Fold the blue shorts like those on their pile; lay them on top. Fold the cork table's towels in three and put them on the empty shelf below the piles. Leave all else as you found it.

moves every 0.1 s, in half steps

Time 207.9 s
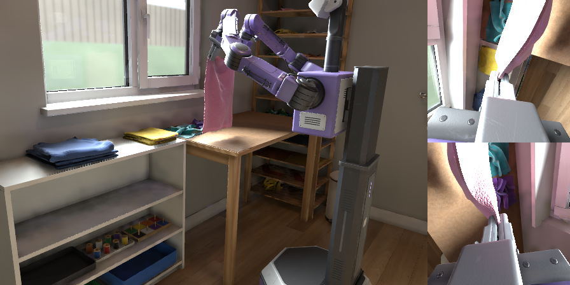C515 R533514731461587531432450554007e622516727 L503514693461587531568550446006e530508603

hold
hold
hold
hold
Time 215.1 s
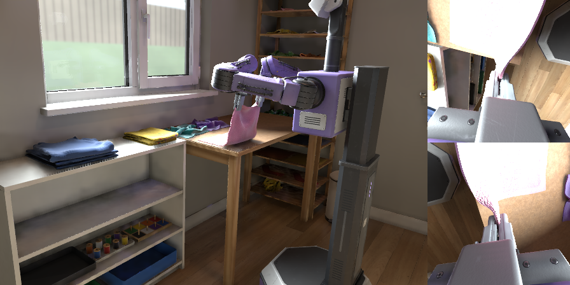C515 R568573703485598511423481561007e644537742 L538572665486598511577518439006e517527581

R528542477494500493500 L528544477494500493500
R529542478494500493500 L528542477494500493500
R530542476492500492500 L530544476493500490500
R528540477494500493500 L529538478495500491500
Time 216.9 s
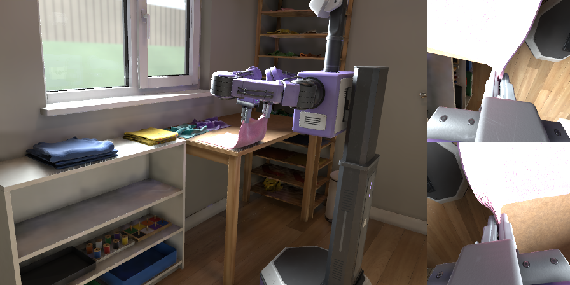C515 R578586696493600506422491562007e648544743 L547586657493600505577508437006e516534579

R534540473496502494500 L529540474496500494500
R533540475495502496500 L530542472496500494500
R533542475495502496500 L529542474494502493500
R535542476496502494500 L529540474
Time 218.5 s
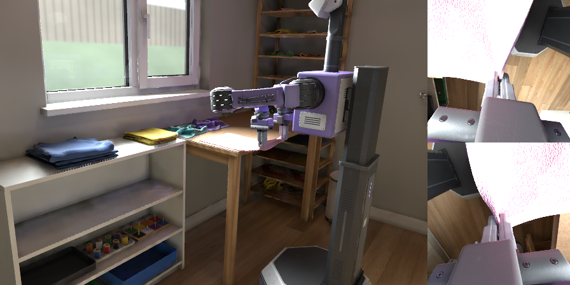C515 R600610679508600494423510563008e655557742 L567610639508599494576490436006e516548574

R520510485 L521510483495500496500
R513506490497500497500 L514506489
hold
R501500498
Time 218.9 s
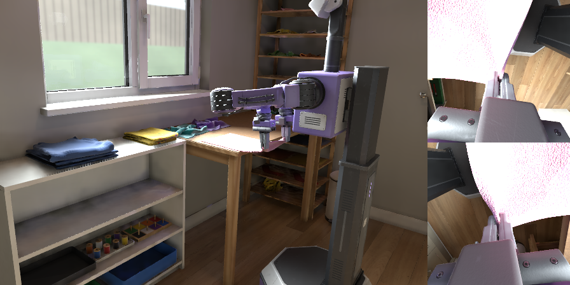C515 R602611678509599492424512563008e656557742 L569611638509599492576488437006e516548574

L500500500
hold
R499498502 L499498502
R493484506 L492486508
R484470512498500499500 L484472512499500497500
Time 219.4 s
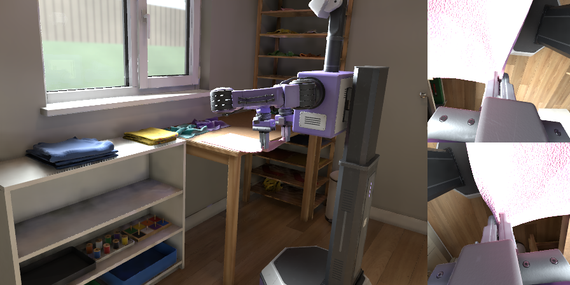C515 R602611678509599492424512563008e656557742 L569610638510599492576488437006e516548574

R477462516e490482502 L479462517
R476460520499500497500e488486501 L477458518497500497500
R472460523497500497500e487484501 L472460523497500497500
R465462528496500494500 L465460528495500496500
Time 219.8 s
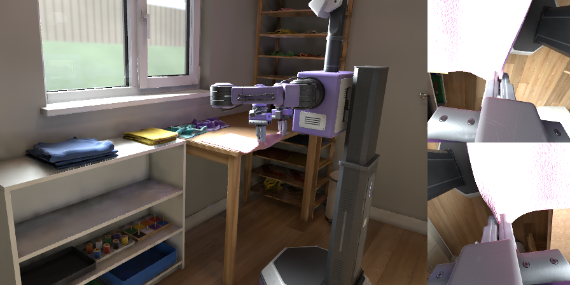C515 R598603681511599491424514563008e654553743 L565603641511599491576485437006e515543575

R462462531494500493500 L462462531494500493500e500484515
R459466532494500493500 L459464532494500493500e501486518
R459476532492500492500 L459476532492500492500e500492520
R459486534492500492500 L459486534492500492500e501496522
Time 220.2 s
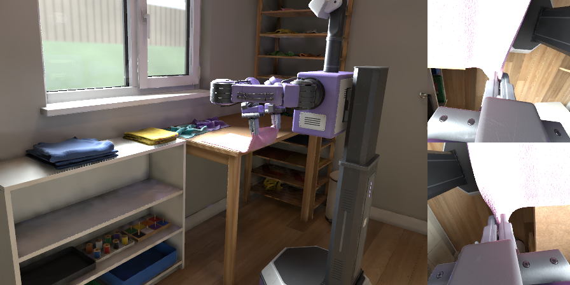C515 R590597687515598487425520563008e650550743 L557596647516598487575480437006e515540577

R459496532491500490500 L459498532491500490500
R459500534491500490500 L459500532491500490500
R463510529491500490500 L463510529491500490500
R468518527491500490500 L466518527491500490500
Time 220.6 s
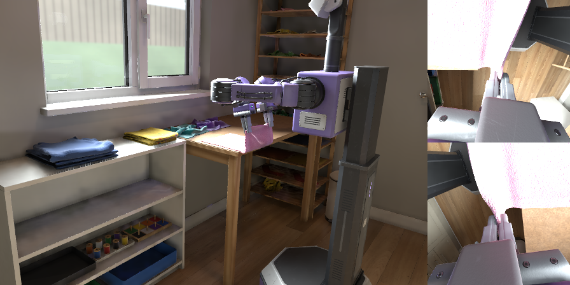C515 R582597693522596482426529561008e645549742 L549597653522596482574471439006e516540583

R472526523491500490500 L472526525491500490500
R472526523491500490500e475520491 L472526525491500490500e509520528
R472528523491500490500 L472526523491500490500e507522529
R472526523491500490500 L471526522491500490500
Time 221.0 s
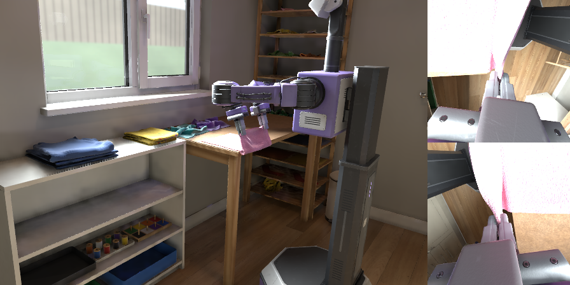C515 R577602698529593476429537559008e640552740 L544601658529593476571463441006e517543588

R476528520493500490500 L477526518491500490500
R481526513492500492500 L483528514492500492500
R486528511494500493500 L486530511492500492500
R488528512494500493500 L486528511494500493500
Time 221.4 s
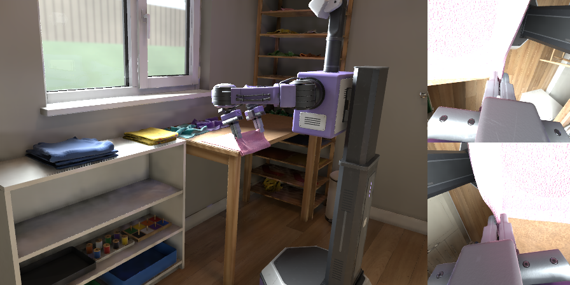C515 R573607701534590472431544557008e635554738 L540607661534589471569455443006e519546594

R488530512494500493500 L489528510492500492500
R487528510492500492500 L487528510492500492500
R487528510492500492500 L487528510492500492500
R487526510494500493500 L487526510494500493500
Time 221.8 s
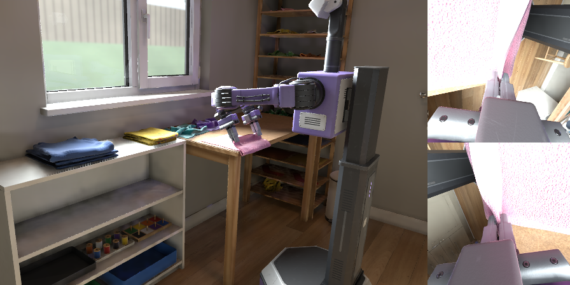C515 R571612703539586468434551555008e632557736 L538612663539586467566449445006e521549599

R492518508 L492518508
R497508503499500497500 L497508503499500497500
hold
hold
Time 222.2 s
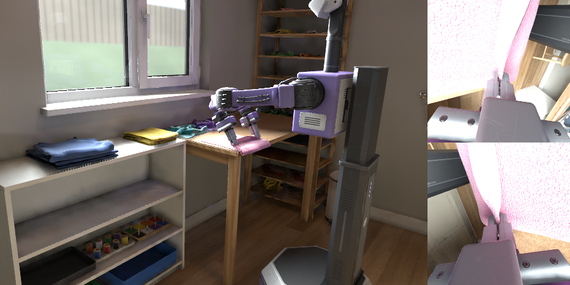C515 R570615704541585466435553554008e630557734 L537614664541585466565447446006e522550601

L500500500
R500500500499500502521 L500500500500500500522
R500498500 Le501506498
L503496499
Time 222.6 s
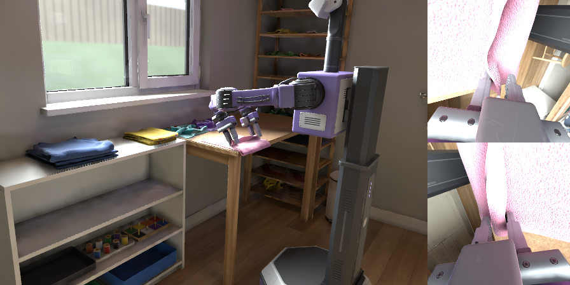C515 R570615704540585466435553554029e630557735 L536614664541585466565447446028e522551601

R501496498
R500496500 L500496500
R489494510e493504495 L487494510502500501500
R476492520502500501500 L476492520501500503500
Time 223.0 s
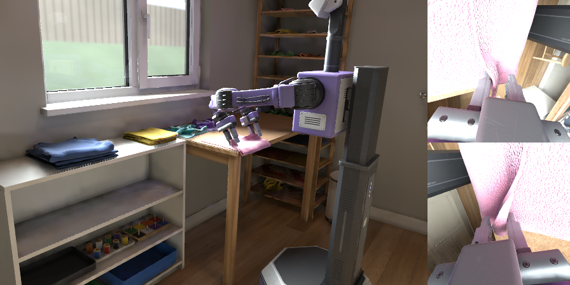C515 R569614704540585466434553554029e630557734 L536613664541585466565447446028e522551601

R466492527504500502500 L466492527503500503500
R464492528503500503500 L465494528
R465494528503500503500 L463494529503500503500
R465492530503500503505 L463492529503500503505
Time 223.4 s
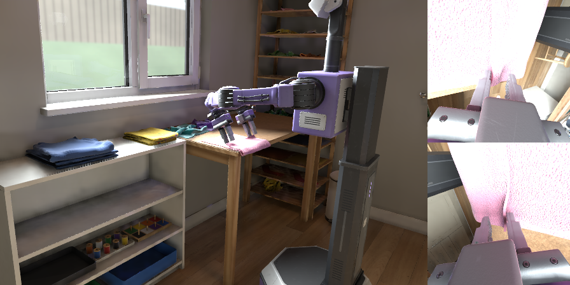C515 R563612709539586467434551555029e625556732 L530612669539586467566449445028e524549606

R461490533508500508500 L461488533508500508500e515500526
R458486536510500511505 L459486534510500513506
R455484537513500515500e483496488 L454484534512500516500
R453482536514500517506e485498489 L453482536512500516505
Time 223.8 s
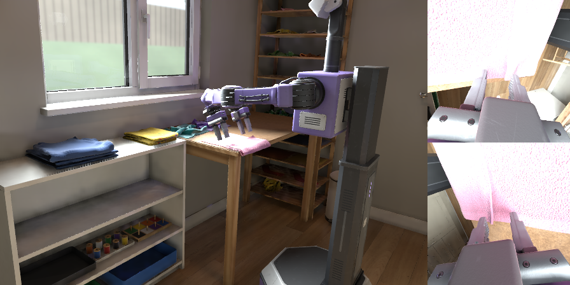C515 R555610716534590472431544557039e620554729 L522610676534590472569456443039e527549611

R455484537514500517500 L452482538515500515500
R454484539514500517505 L454484539515500515506
R454482539513500515500 L452482538514500517500
R455484537513500515500 L455484537512500516500
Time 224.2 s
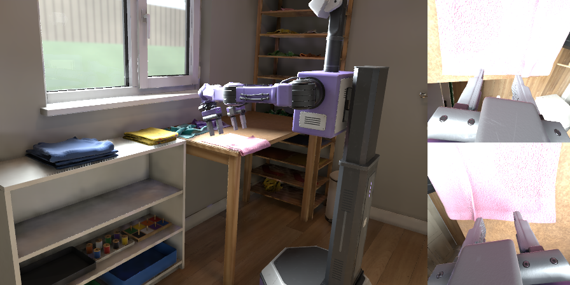C515 R546607723524595480427532561050e617553727 L513607682525595480573468439050e529546615

R463492534513500515500 L461494533512500516500
R471504531512502516500e501508498 L469504530513500515500
R478510530512502516500 L475510526513500515500
R481512529513500515500 L477510527511500514500
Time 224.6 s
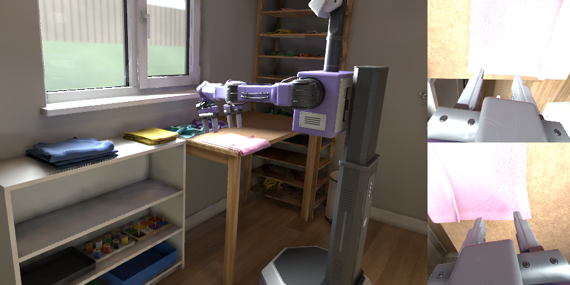C515 R540607729515598487425520563050e616553726 L507606688515598487575480437050e531545618

R482512527511500514500 L477512527511502514500e507510503
R481512524511500514500 L478510525511502514500
R486508518 L484506517
L492502508504500506500
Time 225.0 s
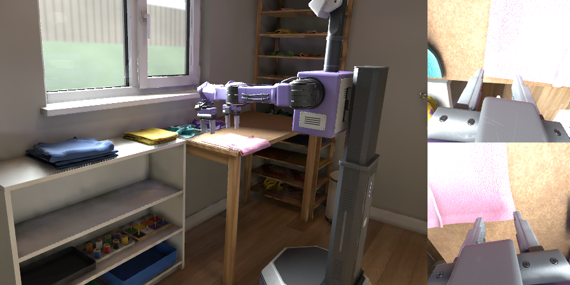C515 R537609733507600494424509564050e616554726 L503608693508600494576490435050e532546620

R499498502
hold
hold
R499516502 L500516500
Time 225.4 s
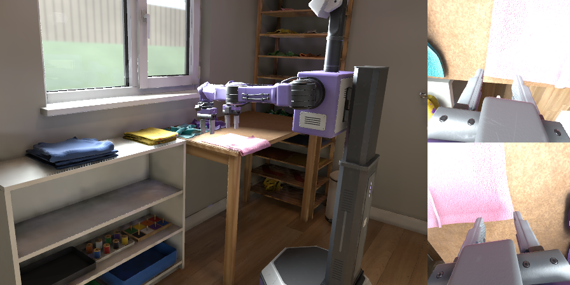C515 R537609734507600494424509564050e616554727 L502608693506600494576492436050e532546619

R498532504 L498532499
R498544504 L497544497
R497542503 L495542498
R499534502e497518492 L496532498
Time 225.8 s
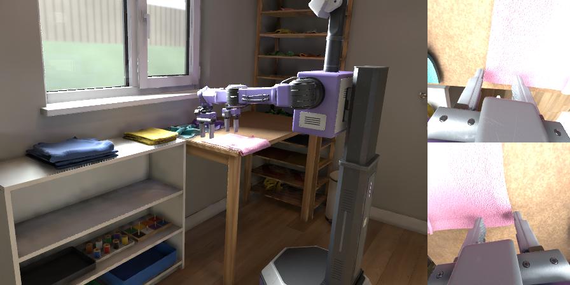C515 R536615734507600494424509564050e616556725 L502615692506600494576491436050e533549620

R499520502e499516493 L498522499
R501512503 L502512501
R500510500 L502510501
L500508500
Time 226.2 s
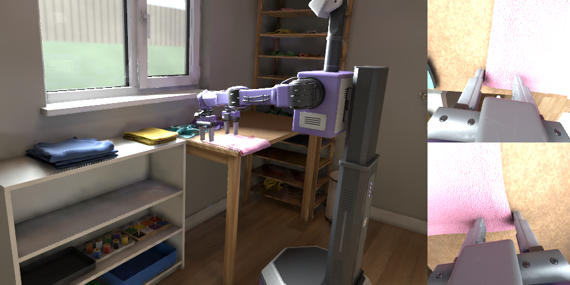C515 R536618735506600494424509564050e615558724 L502618692506600494576492436050e534551621

R500508500500500500494 L500506500501500498493
R503508497 L501504498
R506508496500500500492 L504504495499500497488
R507508494 L507504494498500499500
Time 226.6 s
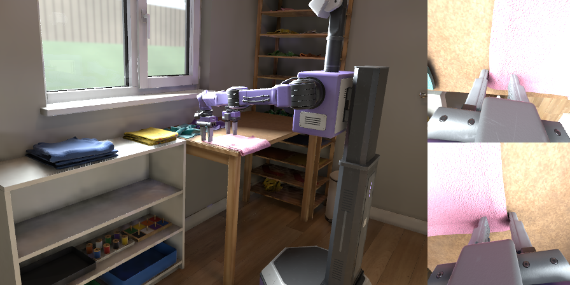C515 R536618734506600495424508564036e616558725 L502619692507600495576491436037e534551620

R508508492499500497493 L508504492498500499492
R510506491 L508504492
R510506491499500497493 L508502492500500500494
R510508493 L508504492
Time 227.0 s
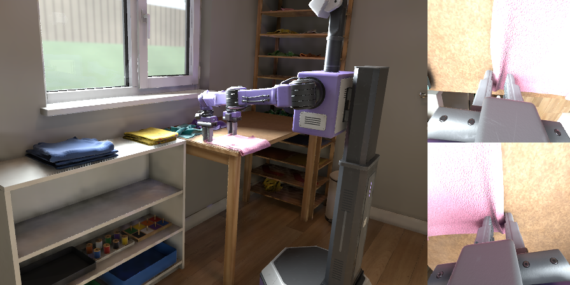C515 R538618733506600495424508564023e617559726 L503619691506600494576492436023e532551618

R508508492498500499493 L508504492500500500493
R508506492 L508504492
R508508492498500499494 L507504494499500497494
R510508493 L507502494
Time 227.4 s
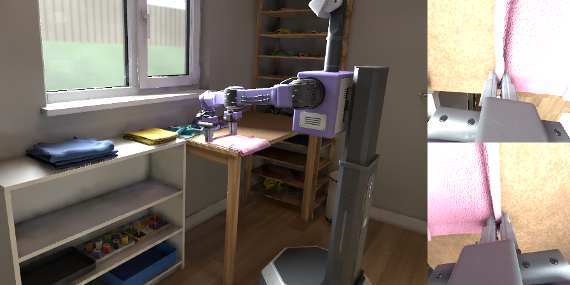C515 R539618732506600495423508564011e619559727 L504619690506600495576492436011e530550615

R510508493498500499496 L507504494498500499495
R510508491 L508504492
R510508493 L508504492
R507508494
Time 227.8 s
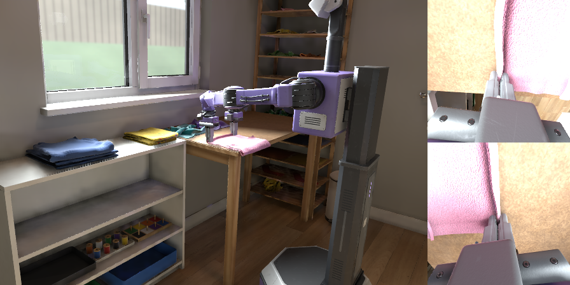C515 R540618731506600495423508564006e620559728 L505619689506600494576491436006e529550614

hold
L501502498501498498508
R503506497499500497490 L501502498500500500490
L501504498500500500500
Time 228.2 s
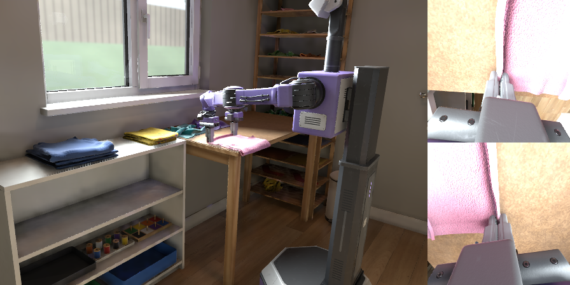C515 R540618731506600495423508564005e620559728 L506619689507600495576491436005e528550613

L500504500
hold
hold
hold
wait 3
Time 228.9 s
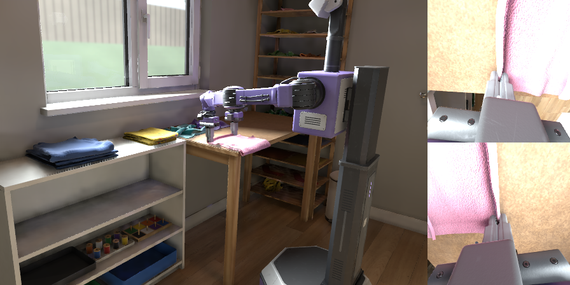C515 R540618731506600495423508564005e620559728 L506619689507600494576491436005e528550614

hold
R505490493501500503500 L506486496503498503500e487498481
R509474489504500506500 L510468491505498504500e477488463
R513458486508498508500 L516456489508498508500e471482457
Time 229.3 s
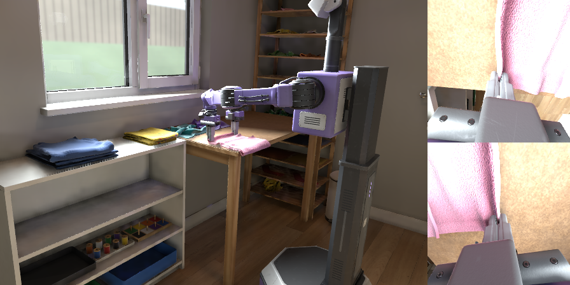C515 R541616730504600496423505564005e622558730 L507615688504600496577494436005e526549611

R514450484508498508500 L517452486508498508500
R519452482508498508500e530486522 L521454483508498508500
R522458479507498510500e536492523 L522456479508498508500
R526460476507500510500e540494522 L527460475507498510500
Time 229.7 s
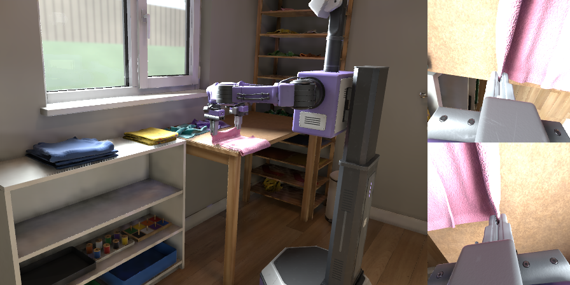C515 R545607727498600501422498563005e628556734 L511607685499600501577502437005e522545602

R527460473507500510500 L529460474507500510500
R527460473507500510500 L527460473507500510500
R530462472509500510500 L527460473509500510500
R533468469510500511500 L533468469510500511500
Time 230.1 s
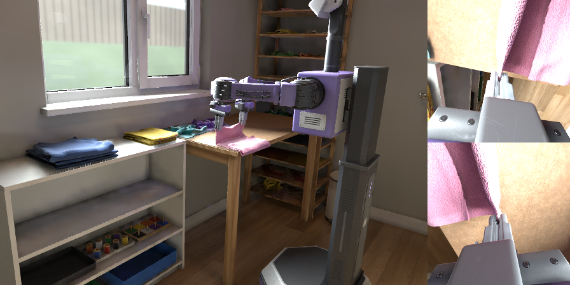C515 R550600722492599507423489563005e635553738 L516600680492599507577511437005e518540594

R540474463511500514500 L540474463511500514500
R545476459513500515500e544496515 L545478459513500515500e489488445
R545480459512500516500 L545482457512500516500e491492450
R540494463513500515500 L541494461513500515500e493502456
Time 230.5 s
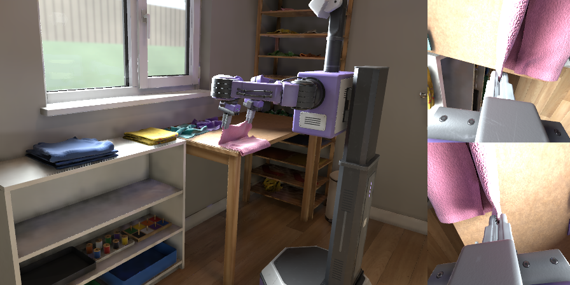C515 R558596714481597515425476562005e643552741 L524596672482597515575523439005e516537584

R534510467511500514500 L534508467511500514500
R533520471511500514500 L532520473511500514500
R530524472511500514500 L532522473511500514500
R532522473511500514500 L532522473511500514500
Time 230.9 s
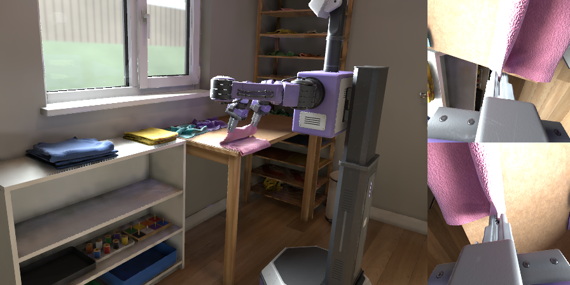C515 R564599709473594522427465559005e649553742 L530599667473594522573534441004e516538577

R533522471511500514500 L532522473511500514500
R531524474510500511500e522520499 L529526474510500513500
R526528476509500510500 L526528476509500510500
R524530480508500508500 L524530480507500510500e500522491
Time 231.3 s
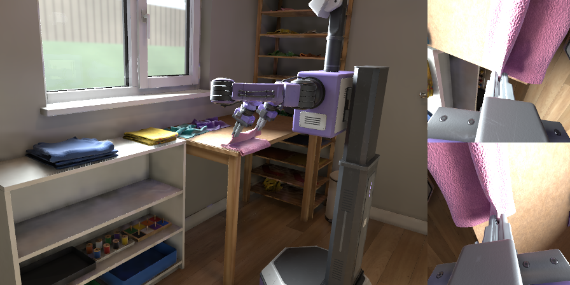C515 R570604704466590527430457557005e653556742 L536604662466590528570543443004e515539574

R524532480508500508500 L524532480508500508500
R524530480508500508500 L524530480507500510500
R522530479507500510500 L522530479508500508500
R522530479507500510500 L524530480507500510500
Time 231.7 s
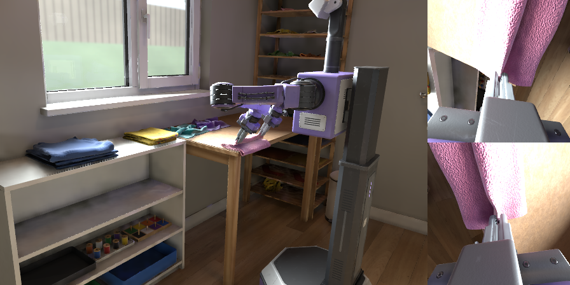C515 R574610700462587531433450555005e655560742 L540609659462587531568549445004e515543573

R522528481507500510500 L522530479508500508500
R516520488 L517520486
hold
R501502498502500501500
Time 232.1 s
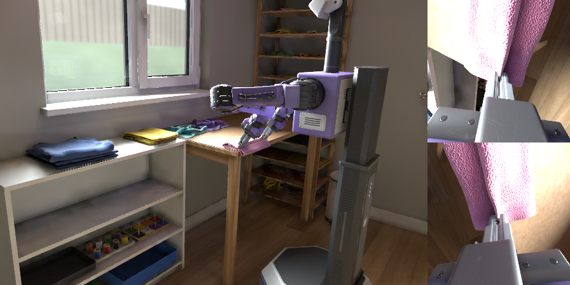C515 R577613698459585533434447554005e657562741 L543613656459585534566553447004e516546573

R500500500
hold
hold
R503500497 L503500497
R507502494500500500524 L507502494499500502524
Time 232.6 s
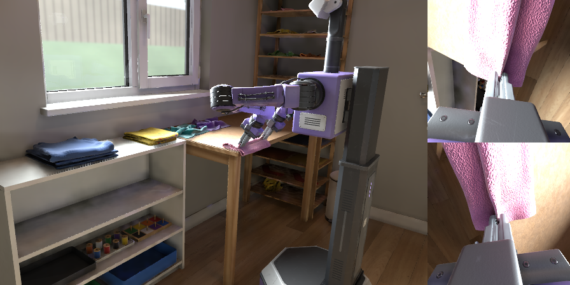C515 R577613698459585534434447554005e657562741 L543613656459585534566553447004e516546573

R507500494 L506500496
R503498497 L503498497
R500496500 L500496500
R501496498 L501496498e501508494
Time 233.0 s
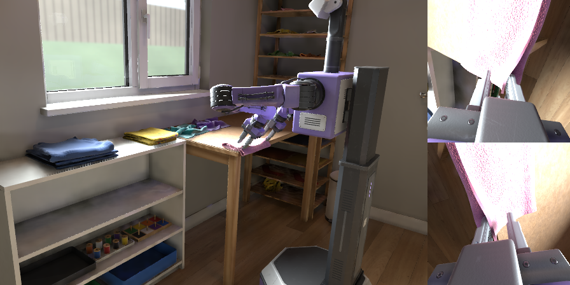C515 R578613697459585534434447554029e657562741 L544613656459585533566553446028e516546574

R510496491503500503500e506506496 L510496491503500503500e501508494
R521498483505500504500e507512494 L521498483507500505500
R521500483505500504500 L528498477508500508500
R511500490503500503500 L528498477506500507500
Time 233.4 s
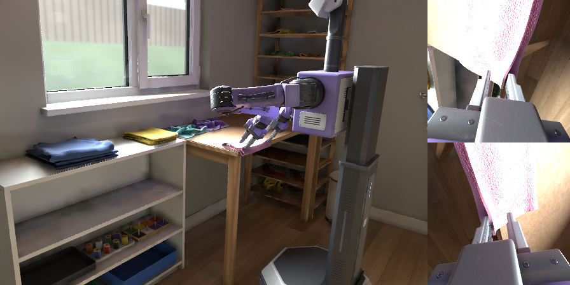C515 R581612695457583535436444552029e658563740 L547612653457583536564556448028e516547573

L518498484504500506500
hold
hold
L502500501
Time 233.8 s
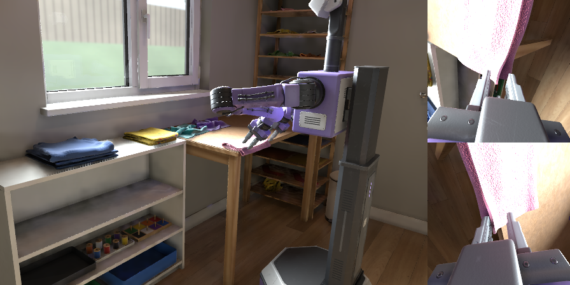C515 R581612695456583536436444552029e658564740 L549612651454581537563559449028e516548574

hold
B499500500
B490500500
B475500500
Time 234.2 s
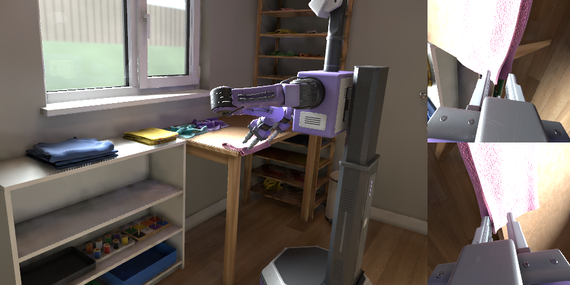C515 R581613694457583535436444552029e659564739 L550612651455581537563559449028e517548573

B461500500
B454500500
B456500500
B467500500
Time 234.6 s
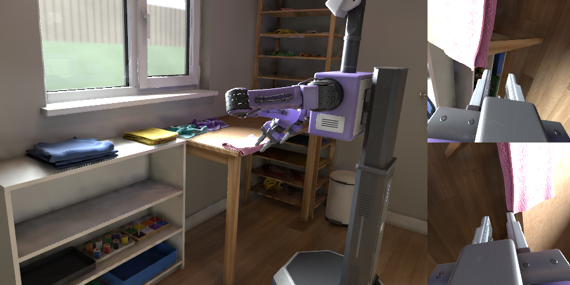C515 R596612683456582536436443552029e673564729 L565611639454581537562559449028e531548563

B484500500
hold
hold
hold
